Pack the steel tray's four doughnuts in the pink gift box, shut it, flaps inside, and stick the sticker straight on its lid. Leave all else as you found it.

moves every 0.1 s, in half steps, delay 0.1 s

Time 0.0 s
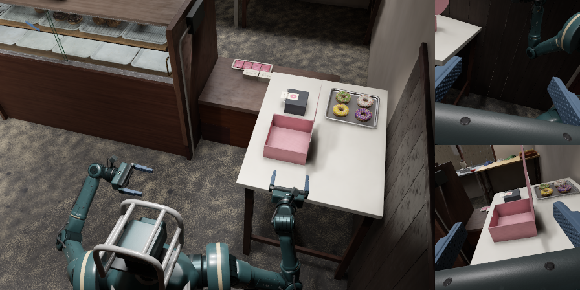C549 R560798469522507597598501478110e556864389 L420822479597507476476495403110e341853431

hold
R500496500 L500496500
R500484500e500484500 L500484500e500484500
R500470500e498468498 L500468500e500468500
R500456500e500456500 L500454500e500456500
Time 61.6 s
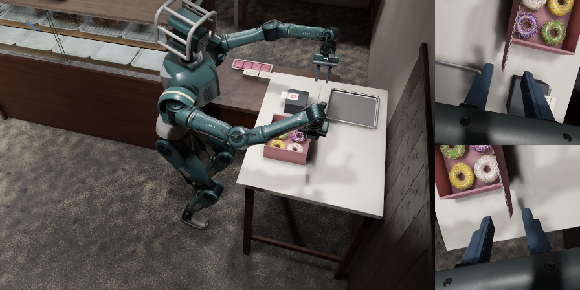C549 R588804521510594533596500471036e515784504 L614804606490594467404500529036e558771664

R505514503500500502497 L501514494500500502497
R508528509 L502530489
R509544512500500502497 L501544485500500502497
R505548515 L497546484
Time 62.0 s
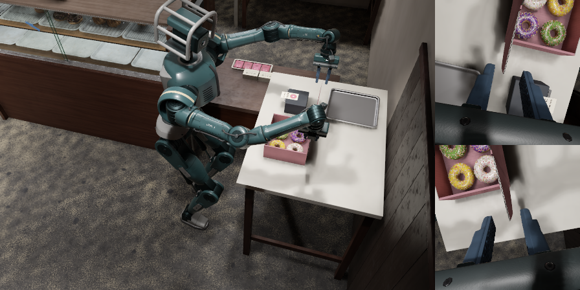C549 R589807521509594533596501471033e515785505 L614807605489594467404499529033e559772663

R503540514 L495538487
R502528510 L496526491
R501514506 L499514496
hold
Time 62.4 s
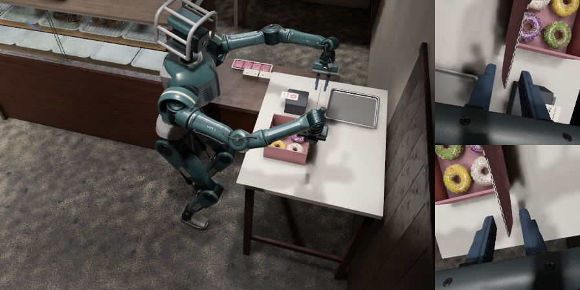C549 R590815524509594533596501471030e515790505 L613815603489594467404499529030e559776664

hold
R500498500500500500497 L500500500500500500497
hold
L500500500500500500497
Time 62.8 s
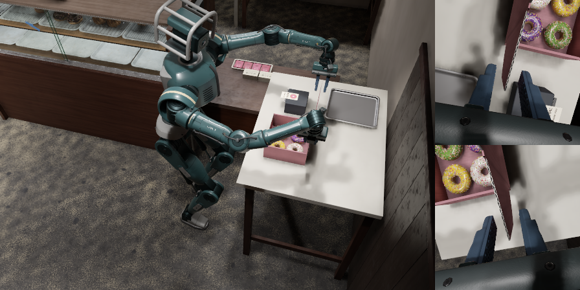C549 R590815524509594533596501471030e515791505 L613815603489594467404499529027e559777664

R500500500500500500497
L500500500500500500497
R500500500500500500497
L500500500500500500497
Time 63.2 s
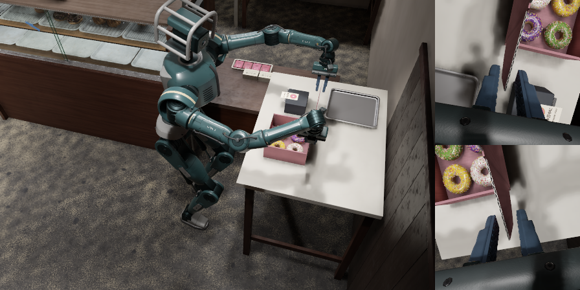C549 R590815524509594533596501471024e515790505 L613815603489594467404499529021e559777664

R500500500500500500497
L500500500500500500497
R500500500500500500497
L500500500500500500497
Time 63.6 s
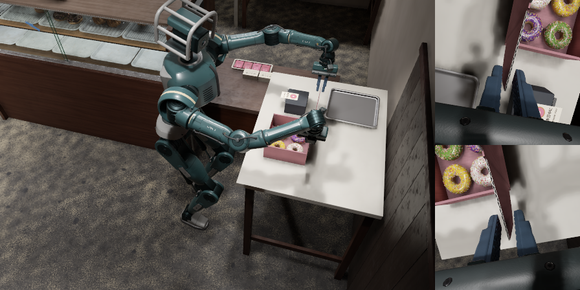C549 R590815524509594533596501471018e515790505 L613815603489594467404499529015e559777664

R500500500500500500497
L500500500500500500497
R500500500500500500497
L500500500500500500497
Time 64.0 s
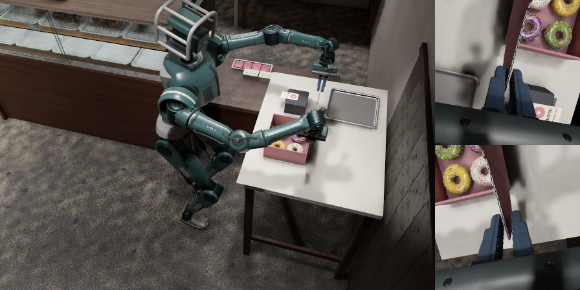C549 R590815524509594533596501471012e515790505 L613815603489594467404499529008e559777664

R500500500500500500497
hold
R500500500500500500497
hold
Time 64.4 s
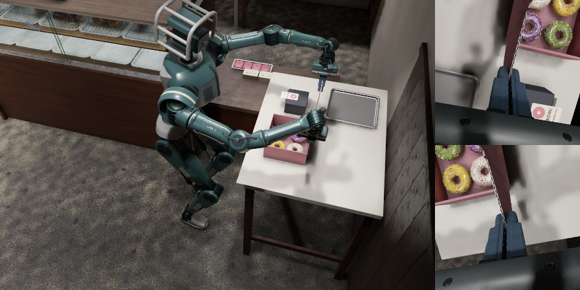C549 R590815524509594533596501471002e515790505 L613815603489594467404499529001e559777664

hold
R500500500500502500507
R496500501500506500500 L496500501502494500500e496490511
R492500502500514500500 L492500502502486500500e496490521
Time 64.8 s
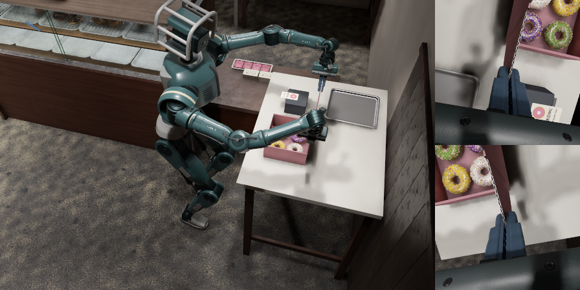C549 R590815524509594533596501471001e515791505 L613815603489594467404499528001e559777664

R489500504498524502500 L486500503504476499500
R485500507497534503500 L482500504504466499500
R482500510495538503500 L480500502504462499500
R480500510495540503500 L478500501506462501500
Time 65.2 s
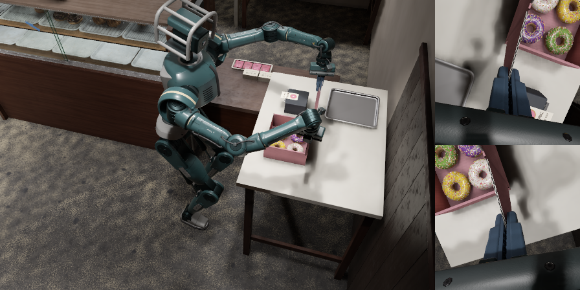C549 R587815525515595529588501453002e511795500 L610815603496595468400499509001e558775672

R482500512495540505507 L477500499506460501500
R484500514495540505500e489496486 L479500496506460501500
R485500517495538505500 L479500496504460501500
R485500517495538505500 L478500494504460501500
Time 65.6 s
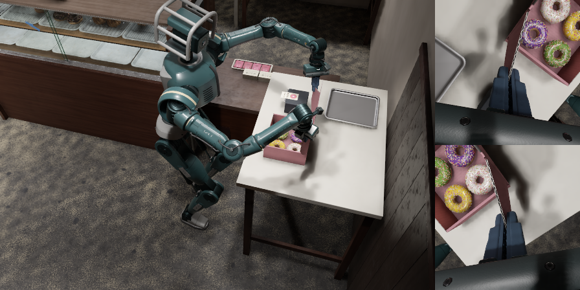C549 R584815527519596522573501432002e509796497 L606815603504596472401499484001e556773676

R488502519497540505500 L478500494505460503500
R488502519497540505500e499488496 L480500492505462503500
R490500519497540507500e502478498 L481500490505462503500
R490500521497538507500 L481500488505462503500
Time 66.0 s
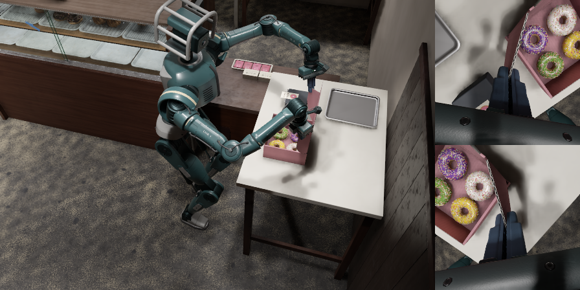C549 R581815531522597513548501412002e508794495 L602815602511597477412499453001e556770677

R492500522497538507500e508482507 L483500487505460503500
R492500522497538507500e510478508 L483502487505460503500
R494502522497538507500e510480510 L483502485505460505500
R497502523497538507500e513474514 L483502485505462505500
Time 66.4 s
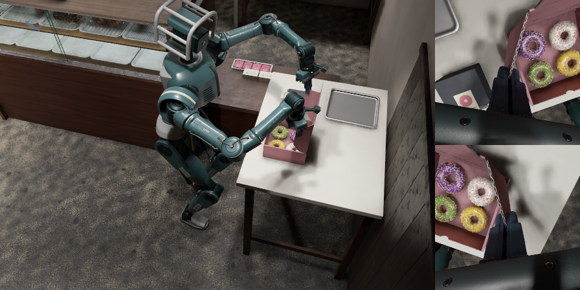C549 R579815535521597506524501403002e509791496 L599815599515597483426499432001e556768675

R497502523499538504500e513478514 L483504485503462503500
R495504526498540502500 L480504484500462502500
R491506526498540498500 L478506484500460498500
R491508526499538496500e505486505 L478508484499462496500
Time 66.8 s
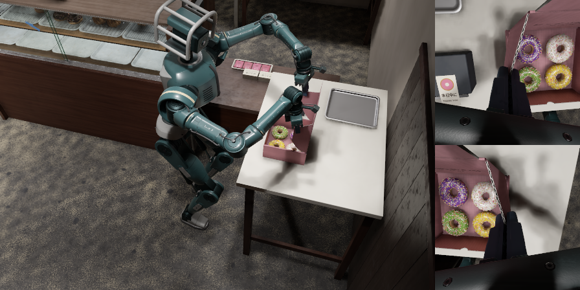C549 R578815539520598499495500400002e511788498 L595815596517598490449500414001e556766671

R485512526500536490500e499486494 L473514487494464493500
R477518527499532486500 L465520491491466488500
R463530526498522480500 L455530499490476480500
R452542525495512475500 L449542509488486474500
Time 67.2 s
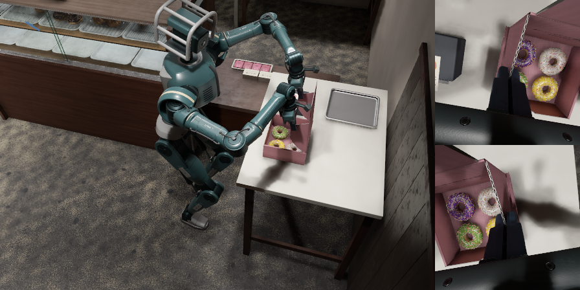C549 R575817545527596492469501405002e510787498 L589817594527596492474500404001e555764671

R445554522494502471500 L444556516488496472500
R445564518492496471500 L446564518490502472500
R452570514490494473500 L453570518492506471500e501524516
R459570511491492475500 L462568514492508473500e504526511
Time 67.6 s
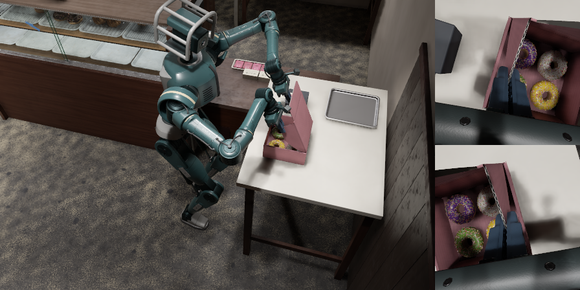C549 R564827549547587485465503407002e504793492 L578827596547587487479497402002e554767677

R471554508492494481500 L473554510496506480500
R482538504494494489500 L485536505497504488500
R494520501 L494518501
R498510500500498500500 L498508500502502500500
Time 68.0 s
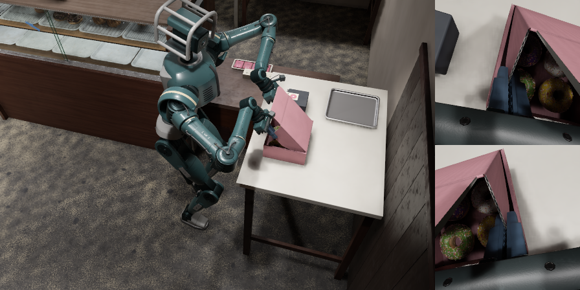C549 R557838550560578482468503405002e500800489 L572838599560578482475497403002e555772678

hold
hold
L500500498500500502518
L498496498
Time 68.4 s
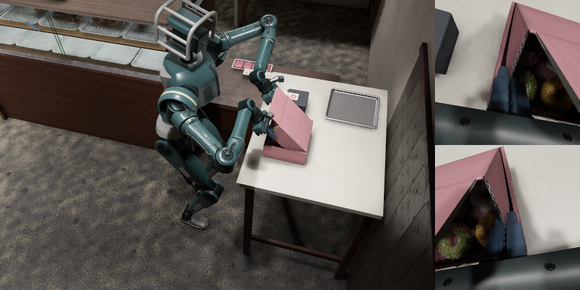C549 R557839550561577482469503405002e500801489 L571839599561577482474497403001e556772678

L492488502
L483476506
L468458513
L459448517497500505500
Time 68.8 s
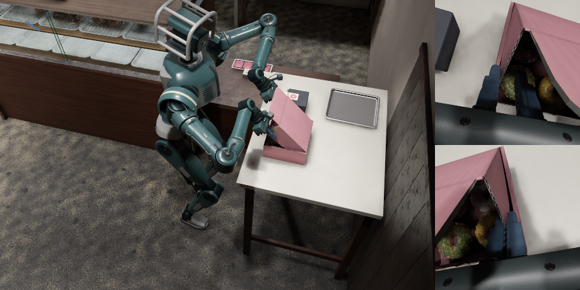C549 R557839550561577482469503405002e500801489 L569835599560578482474497403019e555771679

L469456517489500515500
L484478514483500524500e475496567
L495490513478500529500
L497494513476500530500
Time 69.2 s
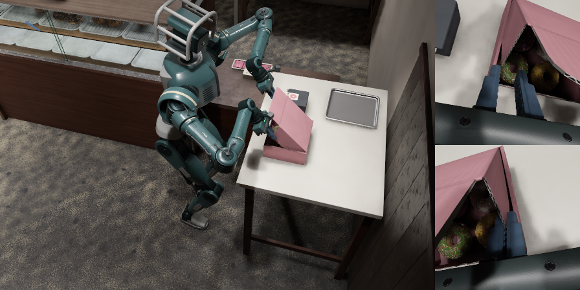C549 R557839550561577482469503405002e500801489 L563827603548583472475483405019e550768691

L499494513476498530500
L498494511476498530500
L498492511476500530500
L498492511476500530500
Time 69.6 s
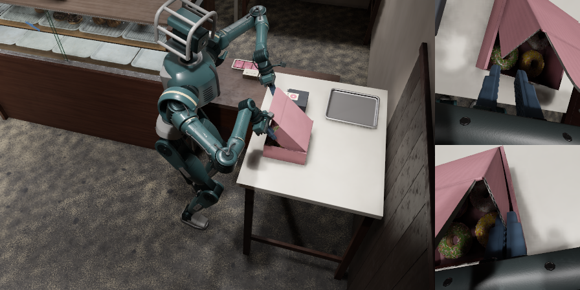C549 R557839550561577482469503405001e500801489 L562826605533585459482463409019e544772701

L498492511476500530500
L496492511476500530500
L497490513476500530500
L499490513478500529500
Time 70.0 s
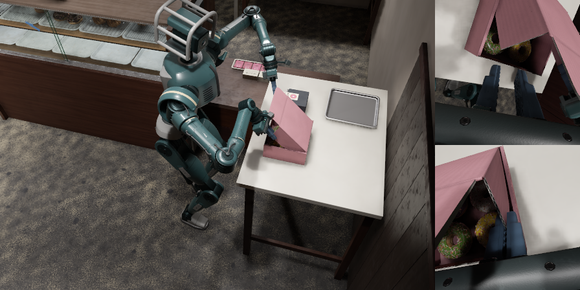C549 R557839550561577482469503405001e500801489 L561824607515581444492445417019e537778710

L498490511478500529500
L498490511476498530500
L498490511476498530500
L500488508476500530500
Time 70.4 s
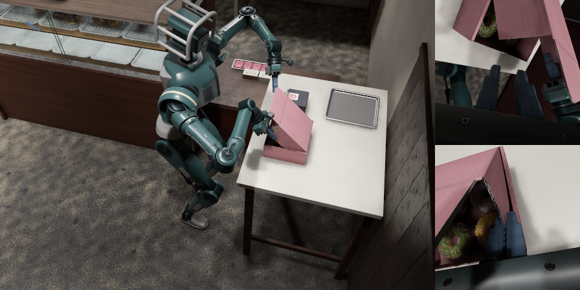C549 R557839550561577482469503405001e500801489 L561822610499572431506431428019e532782716

L501486504476500530500
L502486502476500530516
L504486501476500530500
L504486499476500532500
